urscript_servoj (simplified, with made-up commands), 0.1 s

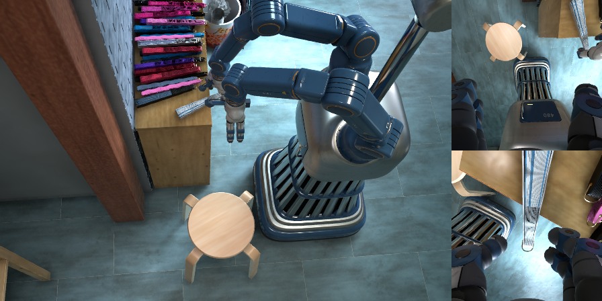R joints -13 63 -32 102 25 19 38, 464 -214 780, 0 0 -100, 44 -90 0, 48, tips 0 -36 116, 15 35 118, -15 35 118. L joints -27 31 -7 103 -19 55 123, 445 46 1060, 0 0 -100, 0 -100 0, 115, tips 0 72 116, 15 -71 117, -15 -71 117. Torso joints 209. Camera 578 726 2392, -7 -39 -92, -100 8 4
right: servoj([-0.2272, 1.0996, -0.5562, 1.7820, 0.4352, 0.3401, 0.6590])
right: rq_move(147)
right: set_thumb([0.000, -0.036, 0.116])
right: set_index([0.015, 0.035, 0.118])
right: set_middle([-0.015, 0.035, 0.118])
left: servoj([-0.4741, 0.5361, -0.1174, 1.7982, -0.3247, 0.9658, 2.1464])
left: rq_move(0)
left: set_thumb([0.000, 0.072, 0.116])
left: set_index([0.015, -0.071, 0.117])
left: set_middle([-0.015, -0.071, 0.117])
set_torso([0.209])

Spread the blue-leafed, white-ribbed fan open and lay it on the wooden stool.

right: servoj([-0.2176, 1.1113, -0.5500, 1.7759, 0.4367, 0.3306, 0.6563])
right: rq_move(162)
right: set_thumb([0.000, -0.031, 0.116])
right: set_index([0.015, 0.029, 0.118])
right: set_middle([-0.015, 0.029, 0.118])
left: servoj([-0.4740, 0.5369, -0.1174, 1.7974, -0.3246, 0.9660, 2.1463])
